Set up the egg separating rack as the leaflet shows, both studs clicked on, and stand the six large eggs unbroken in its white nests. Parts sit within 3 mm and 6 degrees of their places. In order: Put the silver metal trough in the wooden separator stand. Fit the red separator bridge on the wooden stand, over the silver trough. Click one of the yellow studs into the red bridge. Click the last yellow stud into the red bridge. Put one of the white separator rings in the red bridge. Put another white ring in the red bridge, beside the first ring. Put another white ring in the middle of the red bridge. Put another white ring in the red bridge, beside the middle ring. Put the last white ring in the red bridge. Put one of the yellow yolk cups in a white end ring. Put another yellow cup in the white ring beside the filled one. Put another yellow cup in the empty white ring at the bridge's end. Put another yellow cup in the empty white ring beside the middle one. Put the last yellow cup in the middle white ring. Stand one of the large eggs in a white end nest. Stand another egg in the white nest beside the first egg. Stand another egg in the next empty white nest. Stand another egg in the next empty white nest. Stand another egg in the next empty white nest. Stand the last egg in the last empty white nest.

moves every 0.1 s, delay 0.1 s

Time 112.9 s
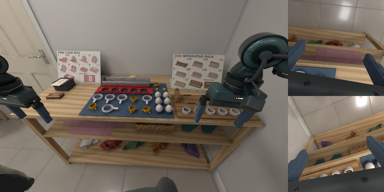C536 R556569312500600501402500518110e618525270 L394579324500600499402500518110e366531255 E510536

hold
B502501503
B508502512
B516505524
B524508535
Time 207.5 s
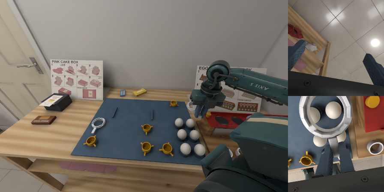C536 R572591339499600500600501493013e620547283 L360580234500600500414500449110e384531164 E469535

R566502489e506505451
R565503489e503505455
R564506488e500504461
R559509487e498504469
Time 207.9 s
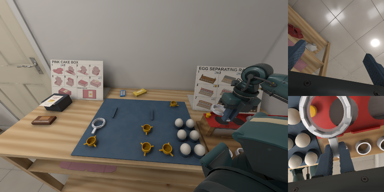C536 R597593334499600500600501493013e622549263 L360580234500600499414500449110e384531164 E469535

R551513488
R534515493501501499500
R517516497
R506510499
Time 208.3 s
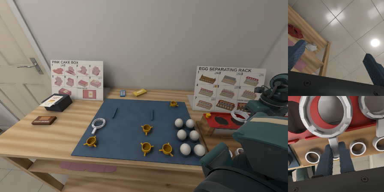C536 R617600330500600500600500492013e621551255 L360580234500600499414500449110e384531164 E469535

R501503500
hold
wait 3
R500501500
R500505501499500501500
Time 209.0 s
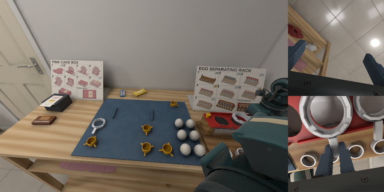C536 R617601329500600500600500492013e621551255 L360580234500600499414500449110e384531164 E469535

R500510502
R500511502
R500508501
R500507500
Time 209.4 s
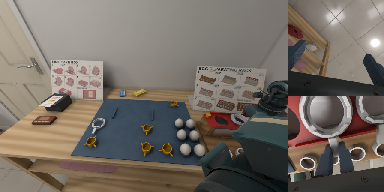C536 R617605330499600499600501492013e621551256 L360580234500600499414500449110e384531163 E469535

R500507500
R501504500
hold
hold
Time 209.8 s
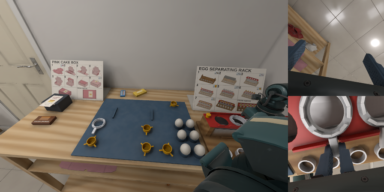C536 R617607330500600499600500492013e621551256 L360580234500600499414500449110e384531164 E469535

hold
R500501500499500500510
Re500504501
hold
hold
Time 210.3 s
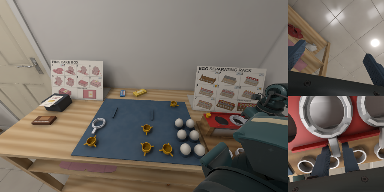C536 R617607330500600499600500492023e621552256 L360580234500600499414500449110e384531164 E469535

R499494500
R499484500
R489478501500500500507
R471479504
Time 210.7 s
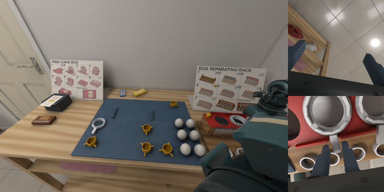C536 R615601330500600499600500492028e621550257 L360580234500600499414500449110e384531164 E469535

R454483507e502499515
R444489508e502500523
R439494509e501500531
R439497509e500497537
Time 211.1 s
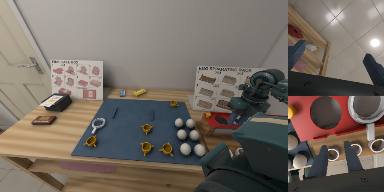C536 R592595334500600499600500492030e622550267 L360580234500600499414500449110e384531164 E469535

R439498509e497496543
R438499509
R439499509
R439500509
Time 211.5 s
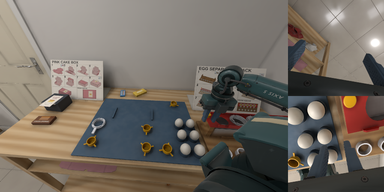C536 R564595338500600499600500492030e619547288 L360580234500600499414500449110e384531164 E469535

R438500509
R439501509
R439501509
R439501509501499500500
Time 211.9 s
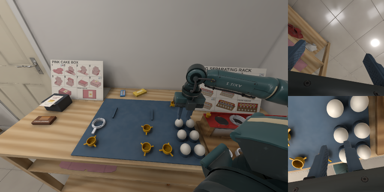C536 R537595342500600499600500492030e606543314 L360580234500600499414500449110e384531164 E469535

R439501510e452492549
R439501510e449491543
R438502509e445493538
R439503509e445495531
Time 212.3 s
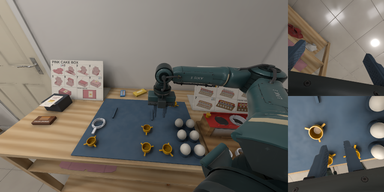C536 R506596347500600499600500493030e583540334 L360580234500600499414500449110e384531164 E469535

R439503509e444496525
R439503510e442500520 Le500499500
R439503510e440502515
R439505510e440502509 Le500498500
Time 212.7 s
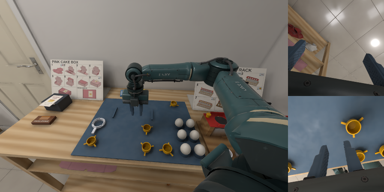C536 R478598351500600499600500493030e556541343 L360581234500600499414500449110e384531163 E469535

R440507510
R440507510
R439508510
R440511510
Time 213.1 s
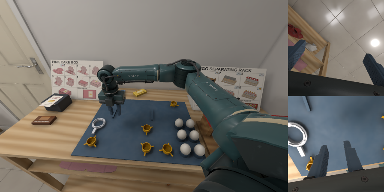C536 R455600354500600499600499493030e528542343 L360580234500600499414500449110e384531164 E469535

R444515509
R451519509
R464520508
R480519505
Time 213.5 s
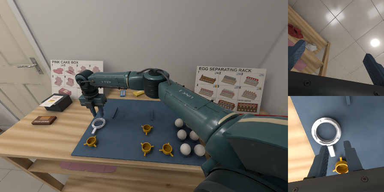C536 R432609357500600499600499493030e504547333 L360580234500600499414500449110e384531164 E469535

R492514504
R499506504
hold
hold
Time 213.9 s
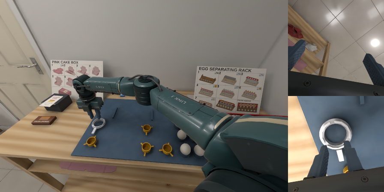C536 R431612358500600500600500493030e501549331 L360580234500600499414500449110e384531164 E469535

R500500500
R500502496
R499505489
R499509481
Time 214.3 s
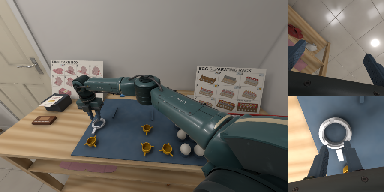C536 R431613356500600500600500493030e501550331 L360580234500600499414500449110e384531164 E469535

R498512474
R498517474
R499521479500501500500
R499521486
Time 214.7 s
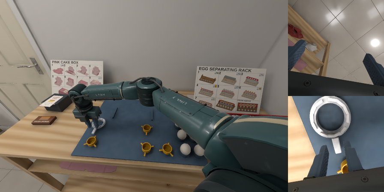C536 R430620345500600500600500492030e503553332 L360580234500600499414500449110e384531164 E469535

R500516494
R500511498
R500506500
hold
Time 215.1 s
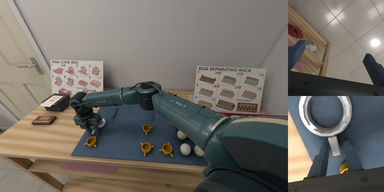C536 R430626344500600500600500492030e503556331 L360580234500600499414500449110e384531164 E469535

R500501500
R500500500500500500470
R500500500
hold
hold
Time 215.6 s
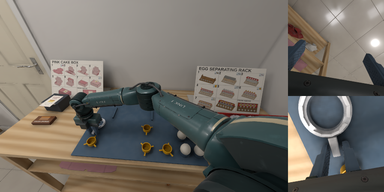C536 R430626344500600500600500492016e503556331 L360580234500600499414500449110e384531164 E469535

hold
hold
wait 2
R500492500
R502482501
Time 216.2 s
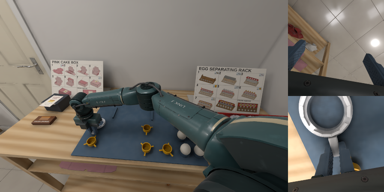C536 R430625344500600500600500492013e503555331 L360580234500600499414500449110e384531164 E469535

R510470502
R520463502
R534461503
R546465504
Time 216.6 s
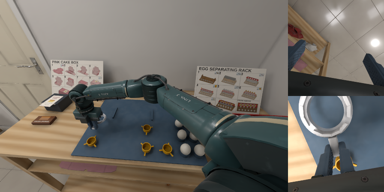C536 R436611344499600500600501492013e514547338 L360580234500600499414500449110e384531164 E469535

R555471505
R559477504
R560483502
R562486502
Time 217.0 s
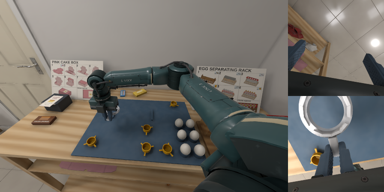C536 R461599346499600501600501492013e539541344 L360580234500600499414500449110e384531164 E469535

R563489501e561491497
R563491500 Le500500500
R563492499
R564494499
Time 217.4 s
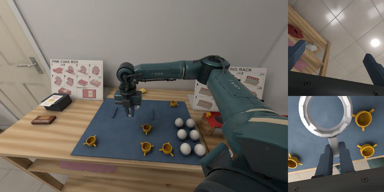C536 R488594346499600500600501492013e567537341 L360580234500600500414500449110e384531164 E469535

R563496498
R563496497
R564497496
R563498495
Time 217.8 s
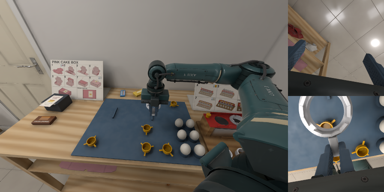C536 R516592345499600500600501492013e593540327 L360580234500600499414500449110e384531164 E469535

R562499494
R563499493
R564500492
R563501491
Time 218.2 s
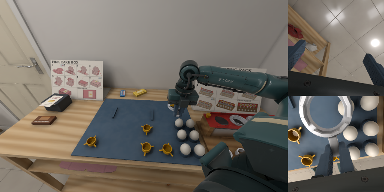C536 R544592342499600500600501492013e612544304 L360580234500600499414500449110e384531164 E469535

R562501490e524513442
R561502490e518514443
R562504489e513511443
R561506488e508507447
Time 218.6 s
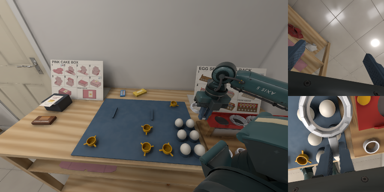C536 R571593337499600500600501492013e621550278 L360580234500600500414500449110e384531164 E469535

R555509488e503507456
R547512489
R531515493
R515516496
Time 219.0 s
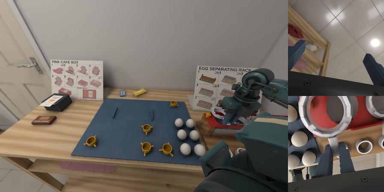C536 R594597332500600500600500492013e621551262 L360580234500600500414500449110e384531164 E469535

R505509499
hold
R500500500
hold
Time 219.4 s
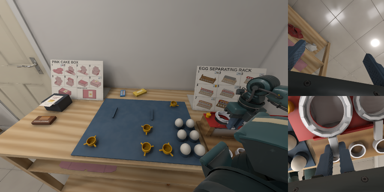C536 R596600331500600500600500492013e621551261 L360580234500600499414500449110e384531164 E469535

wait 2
R500501500
R500506501
R500510501
R500510501
R500509500
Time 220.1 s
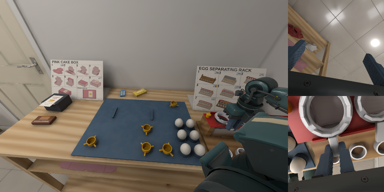C536 R596603331500600499600500492013e621551261 L360580234500600499414500449110e384531164 E469535

R500508500e499504501
R500507500
R500504500
hold
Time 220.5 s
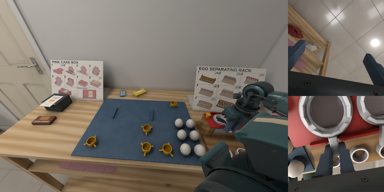C536 R596607332500600500600500492013e621552261 L360580234500600499414500449110e384531164 E469535

hold
R500501500499500501510
hold
hold
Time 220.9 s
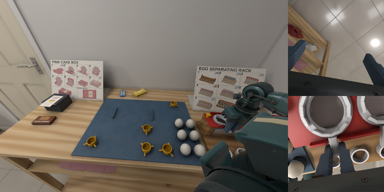C536 R596607331499600499600501492021e621552261 L360580234500600499414500449110e384531164 E469535

R500500500
R500498500
R500490500
R499480502500499500531
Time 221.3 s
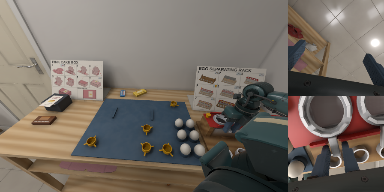C536 R596604332499600499600501492023e621552261 L360580234500600499414500449110e384531164 E469535

R491474513
R483473527e501497535
R476480539e497496552
R470490547e493493558
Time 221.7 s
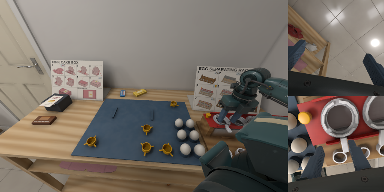C536 R588594345499600499600501493054e621550276 L360580234500600499414500449110e384531164 E469535

R468497550
R467500551
R467502551
R468503551501500499500
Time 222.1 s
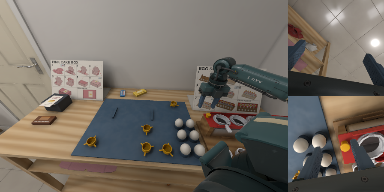C536 R575594365499600499600501493054e614545302 L360580234500600499414500449110e384531164 E469535

R469506550
R468508551
R469512550
R470516548e459496538 Le500501500
